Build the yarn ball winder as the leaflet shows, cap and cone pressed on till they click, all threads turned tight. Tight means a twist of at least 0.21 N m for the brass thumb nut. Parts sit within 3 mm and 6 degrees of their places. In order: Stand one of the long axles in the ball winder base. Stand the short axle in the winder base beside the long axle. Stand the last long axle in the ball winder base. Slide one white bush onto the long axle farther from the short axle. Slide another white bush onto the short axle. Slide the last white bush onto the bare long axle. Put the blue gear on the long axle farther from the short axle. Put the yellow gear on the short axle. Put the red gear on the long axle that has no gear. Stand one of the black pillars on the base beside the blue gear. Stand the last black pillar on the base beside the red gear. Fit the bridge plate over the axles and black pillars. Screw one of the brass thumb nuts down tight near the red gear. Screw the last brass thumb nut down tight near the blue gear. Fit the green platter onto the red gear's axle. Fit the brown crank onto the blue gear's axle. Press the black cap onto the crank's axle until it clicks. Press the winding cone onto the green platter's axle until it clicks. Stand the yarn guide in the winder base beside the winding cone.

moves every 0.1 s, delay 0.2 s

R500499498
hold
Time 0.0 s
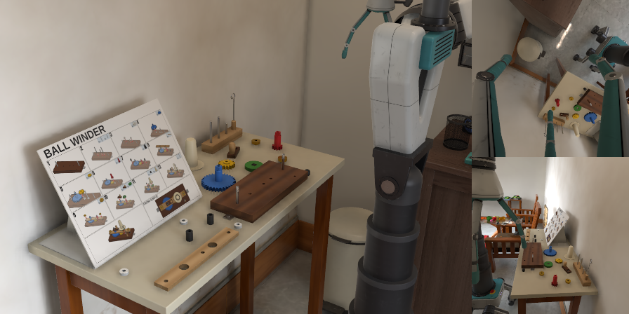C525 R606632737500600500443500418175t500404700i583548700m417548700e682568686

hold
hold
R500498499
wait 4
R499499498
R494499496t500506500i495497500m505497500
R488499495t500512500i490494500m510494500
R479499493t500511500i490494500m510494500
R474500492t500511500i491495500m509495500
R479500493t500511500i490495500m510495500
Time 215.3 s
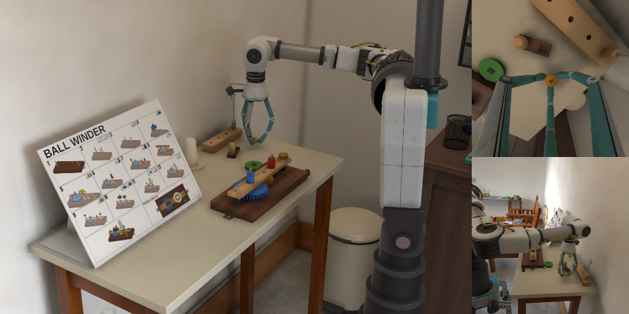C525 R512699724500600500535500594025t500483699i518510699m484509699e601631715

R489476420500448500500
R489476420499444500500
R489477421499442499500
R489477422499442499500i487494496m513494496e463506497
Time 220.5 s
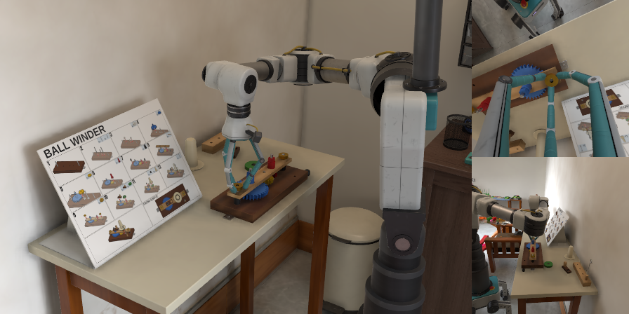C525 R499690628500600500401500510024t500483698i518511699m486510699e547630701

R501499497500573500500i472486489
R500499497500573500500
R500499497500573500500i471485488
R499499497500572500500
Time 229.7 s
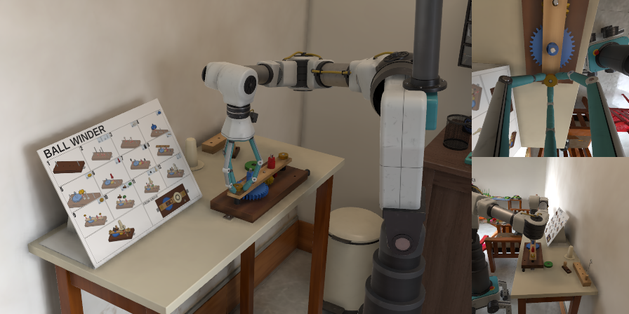C525 R498690628500600500531500405023t500482699i516509699m485509699e547634700

R501499498500550500500t500499500i500501500m498500500
R501499498500528500500t500498500i501501500m498500500
Rt500498500m498500500
Rt500496500i503502500m496502500
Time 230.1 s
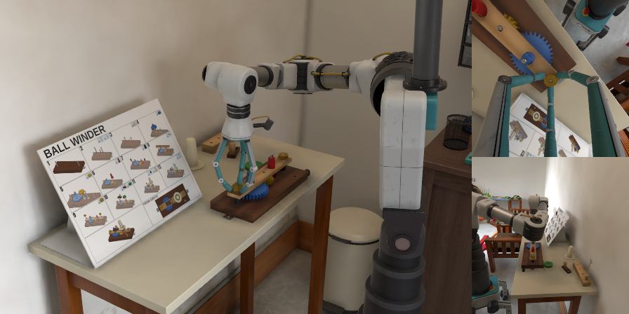C525 R498690628499600500462499408028t500480699i518510700m483510699e547637699

Rt500496500
hold
R500499499500487500500
R500499499500465500500
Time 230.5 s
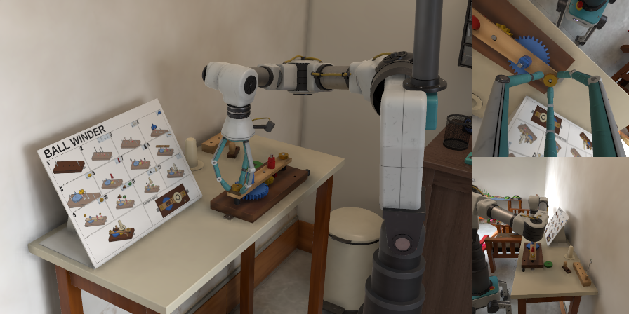C525 R499690628499600500457499410036t500475699i521512700m479512700e547637699

R500499499500445500500
R501499499501433500500e501490504
R501498499501429500500
R501498499501427500500
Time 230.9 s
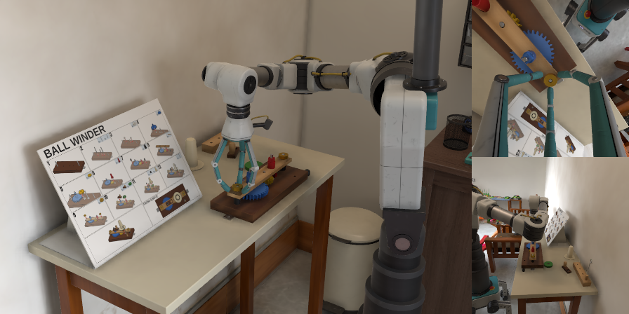C525 R498690628500600499495499400037t500475699i521512700m479512700e547635699

R501498499500427500500
R501499499500427500500
R500499499500427500500
R500499498500426500500
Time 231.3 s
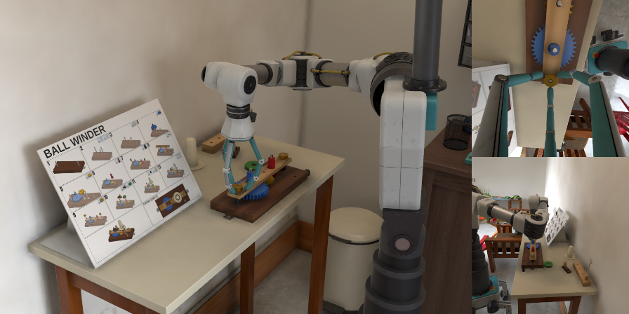C525 R499690628500600500570500429037t500475699i521512700m479512700e547633700

R501499498500426500500
R501499499500427500500
R501499499500427500500e503492504
R501499499500427500500
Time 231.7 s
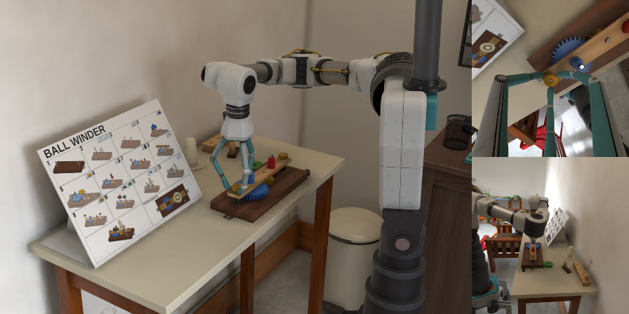C525 R498690627500600500600500504037t500475699i521512700m479512700e547631700

R501499499500427501500
R500499499500427501500
R501499499500427500500
R501499499500427500500
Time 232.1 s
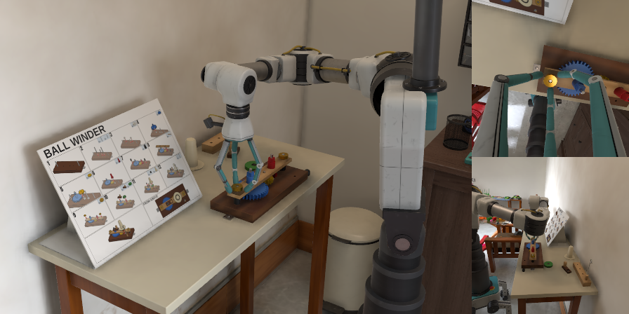C525 R498690628500600500564500577037t500475699i521512700m479512700e547629701

R500499498500427500500
R500498498500426500500
R501498498500426500500
R501498499500426500500e503493503
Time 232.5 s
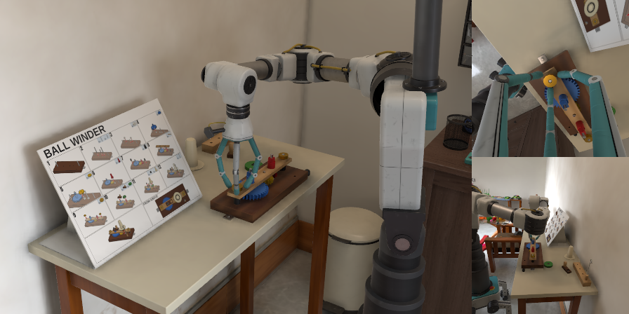C525 R499690628500600500487500599037t500475699i521512700m479512700e547628701

R501499499500427500500
R501499499500427500500
R500499499500427500500
R500499499500427500500
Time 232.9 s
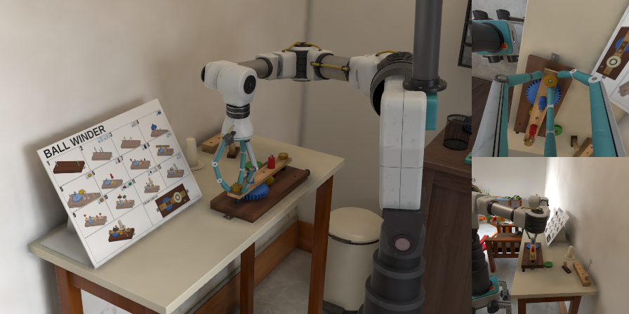C525 R499690628500600500417500556037t500475699i521512700m479512700e547626701

R500499499500427500500t500505500i495497500m504497500
R501499499500427501500
R501499499500439501500t500505500i495497500m504498500
R501499499500461500500t500505500i495497499m505498500e502495502
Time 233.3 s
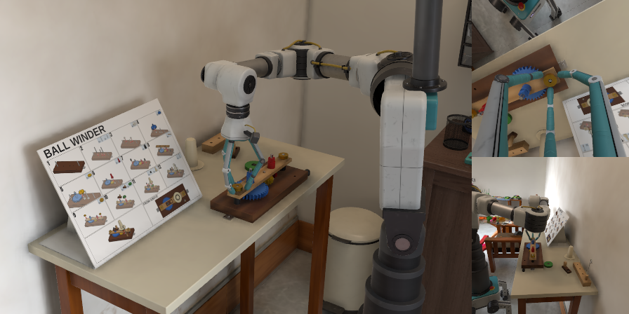C525 R498690628500600500403500477031t500478699i519511700m481511700e547625701

Rt500500499i499499499m501500500
Rt500507498i490492496m510495497
Rt500515494i480486491m519489492
Rt500522493i473482488m526486489
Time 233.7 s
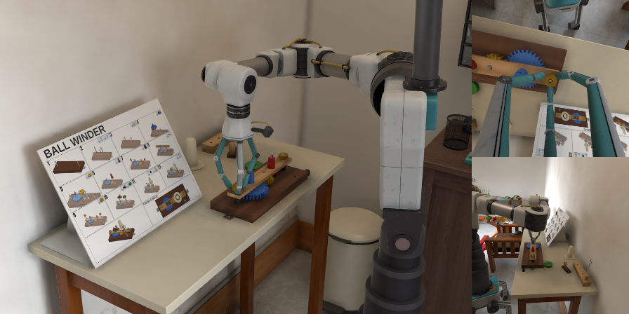C525 R498690628500600500422500438027t500480699i517511700m483510700e546624702

R501498499500504500500t500514495i482486492m517490493
R501498499500523500500i483485493
R501498498500546500500t500514496
R501498498501563500500t500514496
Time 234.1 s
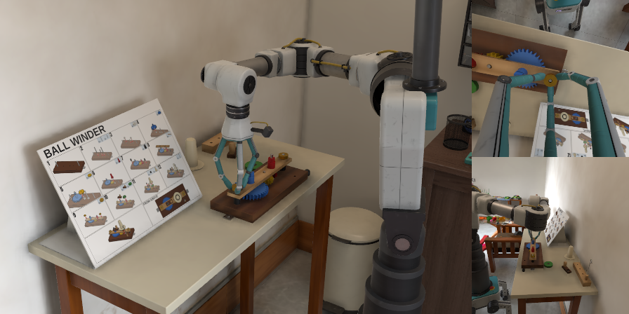C525 R498690628500600499418500442024t500481699i515511699m485509699e547624702

R501498498501570500500
R501499498500572500500
R501499498500573501500t500516495i479485491m518488492
R501498498500574501500t500518494i477483490m521486491
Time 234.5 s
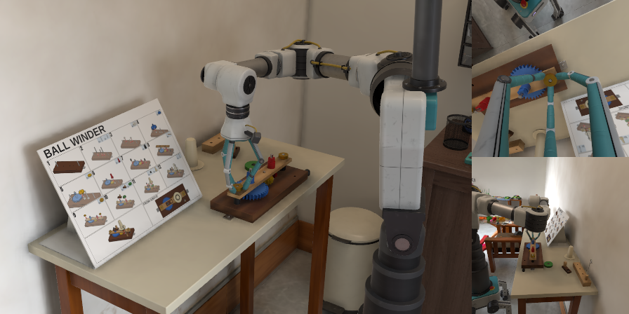C525 R498690628500600500401500513024t500481699i516510699m485509699e546625701

R501498498500574500500t500520493i475481488m523485489e503502501
R501498498500574500500
R500498498500573500500m523485490
R500498498500573500500
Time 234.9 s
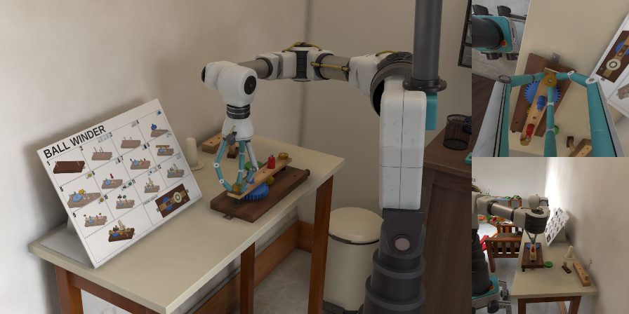C525 R499690628500600500443500582023t500481699i515510699m485509699e547626701

R500498498500573500500
R500498498500574500500
R500498498500574501500
R499498498500574501500
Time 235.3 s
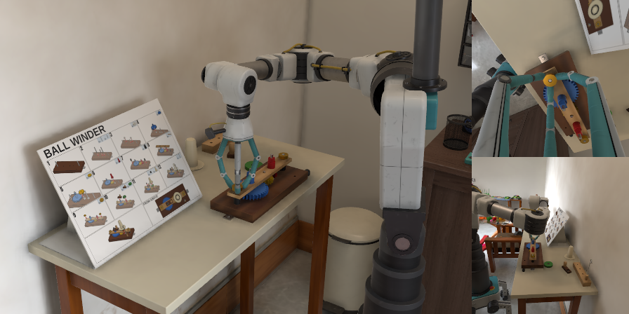C525 R499690628500600500522500598023t500481699i515510699m485509699e547628701

R499498498500573500500e502503501
R499498499500573500500i476480489
R499498499500573500500
R499498499500574500500
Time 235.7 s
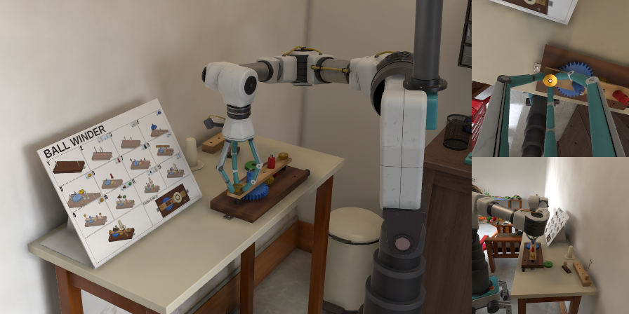C525 R499690627500600500587500549023t500481698i515510699m485509699e547630701

R499498499500574500500
R499498500500574500500
R500498500501574500500
R500498500501573500500m522484490
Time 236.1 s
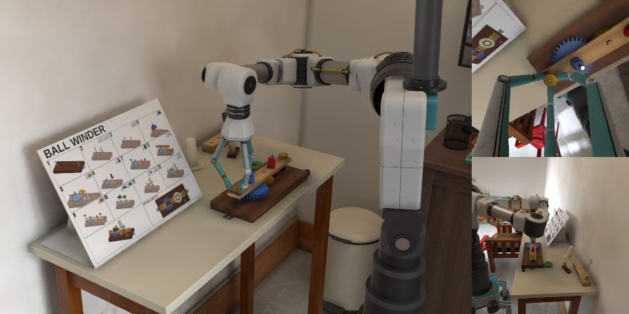C525 R499690627500600499595500468023t500481698i516510699m486509699e547632700

R500498500501573500500e503504501
R500498500500573500500
R501498500500574500500t500515496i482484492m516488493
R501499500500574500500t500505499i494494498m506496498
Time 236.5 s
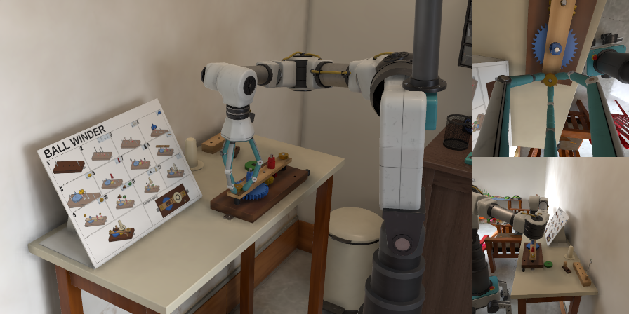C525 R498690627500600500541500409023t500481699i516510699m485509699e547634700

R501498500500570500500t500499500i501500500m499500500
R501499500501550500500t500499500i501501500m499500500
R501499499500528500500t500498500i501501500m499500500
Rt500498500i501501500m499500500
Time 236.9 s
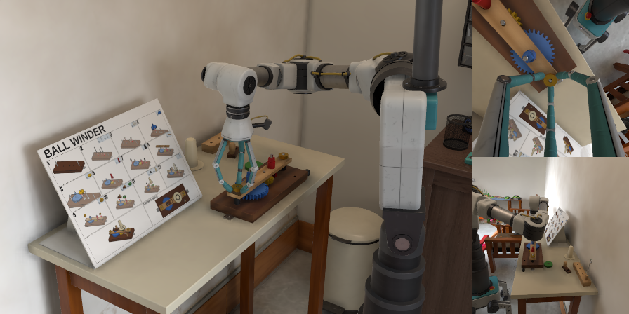C525 R498690628500600500465500406028t500479699i518510700m484510699e547636699

Rt500498500i502502500m498501500
hold
Rt500499500i502501500m497501500
R501499499501487500500t500499500m497501500
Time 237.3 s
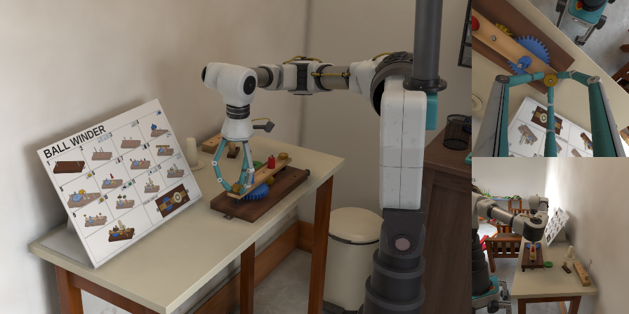C525 R498690628500600499456499410032t500477699i520512700m482511699e547637699

R501499499501465500500t500499500
R501498498501444500500t500499500
R501498498500433500500e502490504
R500498498500429500500
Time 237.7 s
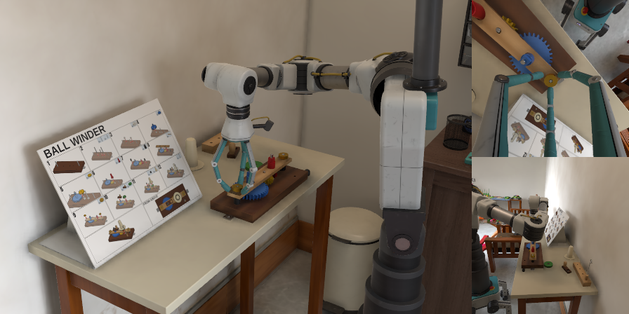C525 R499690628500600500485500401036t500476699i521513700m479512699e547636699

R500499499500427500500
R501499499500427500500
R501499499500427500500
R501499499500427500500
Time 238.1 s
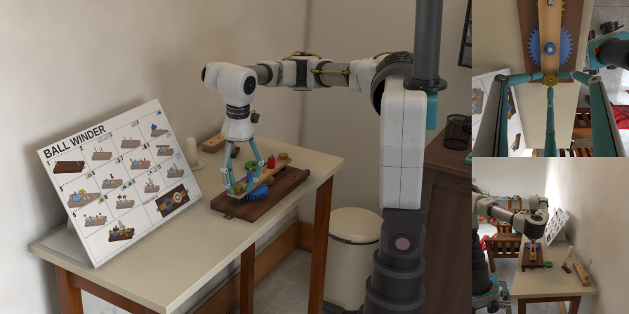C525 R499690627500600500562500422036t500476699i521513700m479512699e547633700

R501499499500426500500
R501499499500426500500
R500499499500427500500
R500498499500427500500
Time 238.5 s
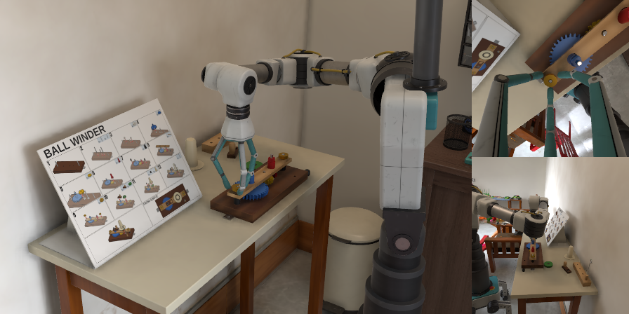C525 R499690628500600500600500493036t500476699i521513700m479512699e547631700

R500499499500427500500e503491505
R501499499500427500500
R501499499500427501500
R501498499500427501500
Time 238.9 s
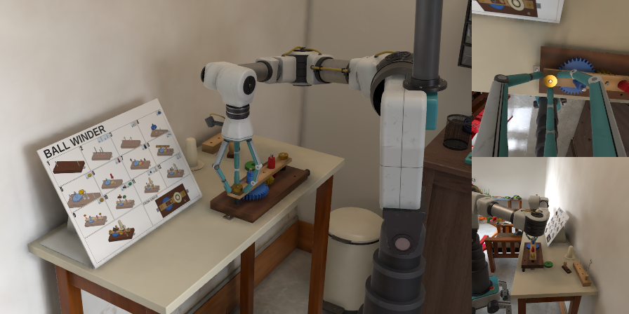C525 R498690628500600500572500569036t500476699i521513700m479512699e547629701

R501499498500426500500
R501499498500426500500
R500499498500427500500
R500499499500427500500
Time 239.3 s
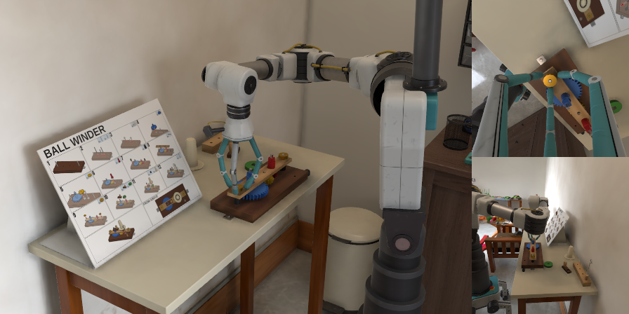C525 R499690628500600500497500600036t500476699i521513700m479512699e547628701

R501499499500427500500
R501499499500427500500
R501499499500427500500
R501499499500427500500e502493502
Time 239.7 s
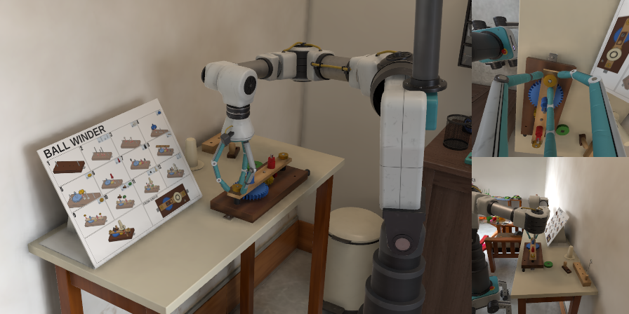C525 R498690628500600500424500565036t500476699i521513700m479512699e547627701

R501499499501426500500
R500499499501426500500t500504500i495496499m504498500
R500498499500426500500
R500499499500439500500t500504500i495497499m504498500
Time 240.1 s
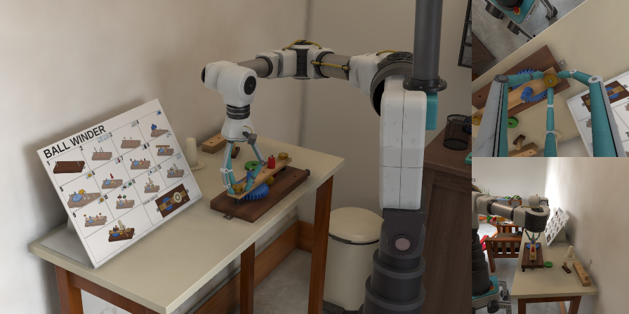C525 R499690628500600500401500487034t500477699i520512700m480512699e547624702

R501499499500462500500t500499500i500499500m504498500
Ri501500500m504498500
Rt500499500i500499500m500499500
Rt500508498i490494497m509495497
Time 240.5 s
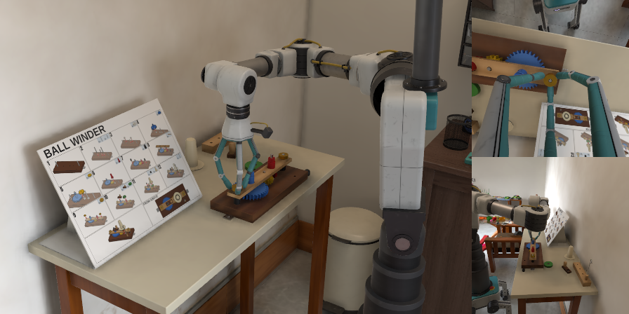C525 R498690628500600500421500439028t500478699i518511700m484509700e547624702

Rt500516495i480488492m519489492
Rt500520493i474485488m526485488
R501499499500512500500t500516495i478487491m522488491
R501498499500534500500m523488491
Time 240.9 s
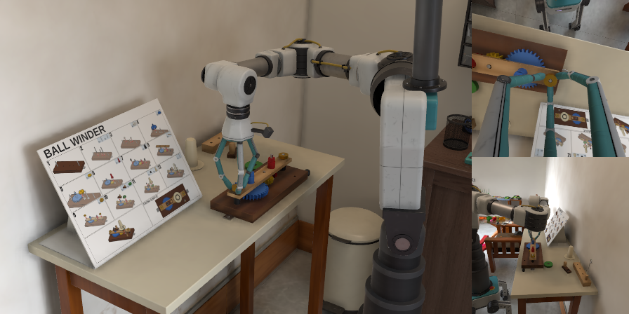C525 R498690628500600500422500438023t500482698i516510699m485508699e547624702

R501498499500555500500i478487491
R501498498500567500500t500516495i476487490m523486490
R501498498500572500500e502502501
R501498498500573500500t500517495i475487490m523485490
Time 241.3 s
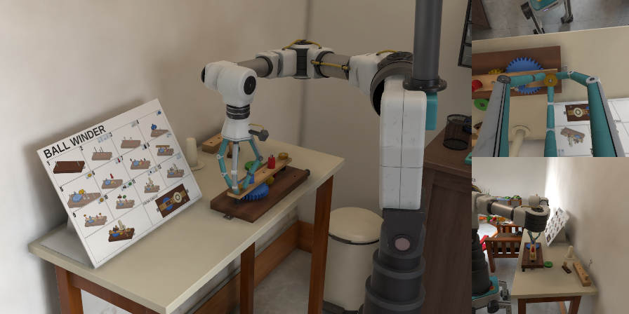C525 R499690628500600500402500482023t500482698i516509699m485509699e547625702

R500498498500573500500m524485489
R500498498500573500500t500518494i474486489m525485489
R500499498500573500500
R500499498500574500500
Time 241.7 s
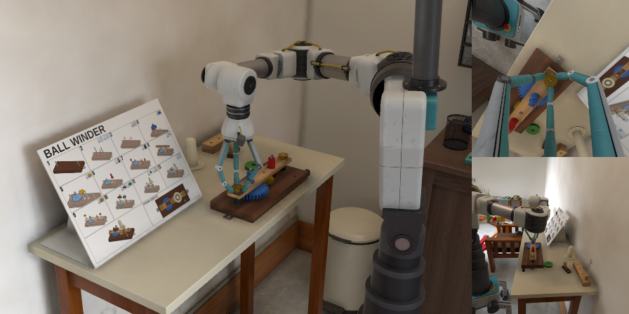C525 R499690628500600500420500560023t500482698i516509699m485508699e547626701

R500498498500574500500
R500498499500573500500e503503501
R500498499500573500500
R500498499500573500500
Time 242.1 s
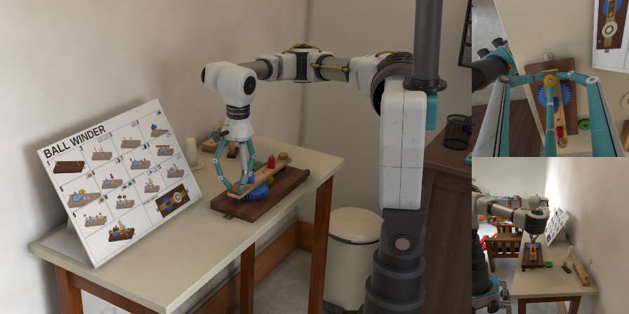C525 R499690628500600500491500600023t500482698i515509699m485508699e547628701

R500499499501574500500
R500499499501574500500
R500498499501573500500
R500498499500573501500
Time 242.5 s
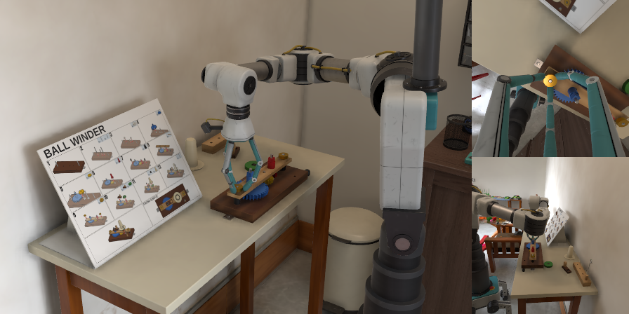C525 R499690627500600500568500573023t500482698i516509699m485509699e547630701

R500498499500573501500e503503501
R500499499500574500500
R500498499500574500500
R500499499500574500500
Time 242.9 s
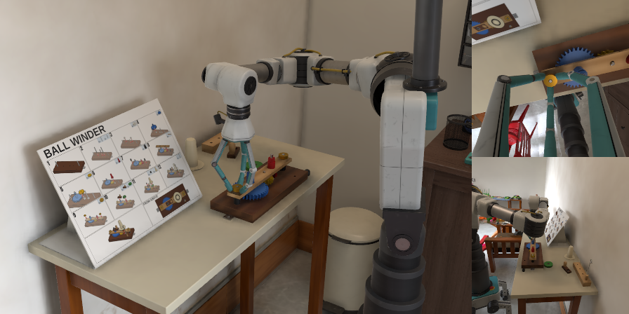C525 R499690627500600500600500499023t500482698i516510699m485509699e547631700

R500498499500573500500
R501499499500573500500
R501498499500573500500
R501498499500573500500e503504500
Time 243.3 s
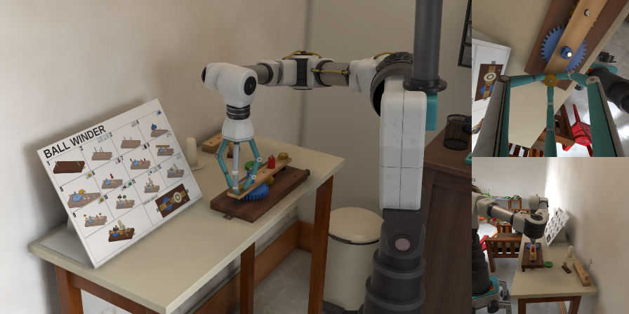C525 R498690627500600499567500425023t500482698i516509699m485509699e547634700

R501498499500573500500t500509497i486493495m513492495
R501498499500573500500t500501500i500500501m500500501
R501499499500561500500t500499500i501500500m499500500
R501499499500539500500t500499500i501501500m499500500
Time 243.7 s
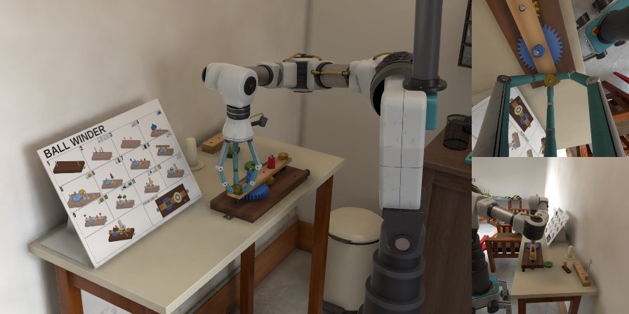C525 R498690628499600500490500401025t500481698i517510699m484509699e547635700

Rt500498500i501501499m499500499
Rt500498500i501502500m498500500
Rt500498500i501501500m498500500
Rt500500499m499500500
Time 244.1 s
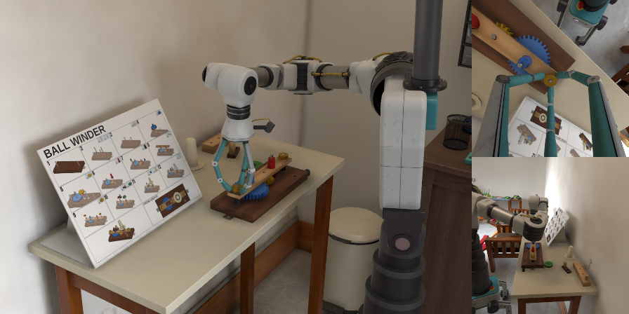C525 R498690628499600500457500410030t500479698i519511699m482511699e547636699

R501499498500496500500t500499500i502501500m497502500
R501499498500476500500t500498501
R500499499500452500500
R500498499501434500500
R500498499501426500500t500499500
